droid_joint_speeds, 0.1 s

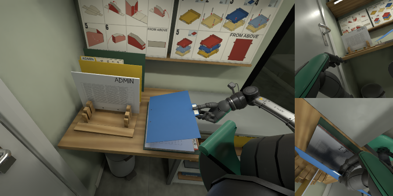R joints 124 130 -125 94 -56 76 -91, 295 -502 937, 64 77 -2, -2 0 -100, 0, tips 14 40 124, 23 52 124, 5 52 124, -10 43 56, -22 41 51. L joints -48 14 15 105 133 -62 -110, 218 199 780, 44 -68 -59, -62 25 -75, 96, tips 15 12 123, 21 -106 124, 4 -106 125, -13 -107 122, -28 -104 102. Torso joints 289. Base. Head -38 36. Camera 103 -54 1354, 59 -49 -64, -61 -79 5

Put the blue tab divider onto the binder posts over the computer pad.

[0.04, 0.00, -0.07, -0.07, 0.06, 0.03, -0.10, 1.00, 0.000, 0.000, 0.000, 0.000, 0.000, 0.000, 0.000, 0.000, 0.000, 0.000, 0.000, 0.000, 0.000, 0.000, 0.000, 0.00, 0.00, 0.00, 0.00, 0.00, 0.00, 0.00, 0.00, 0.000, 0.000, 0.000, 0.000, 0.000, 0.000, 0.000, 0.000, 0.000, 0.000, 0.000, 0.000, 0.000, 0.000, 0.000, -0.001, 0.000, 0.000, 0.00, 0.00, 0.00]
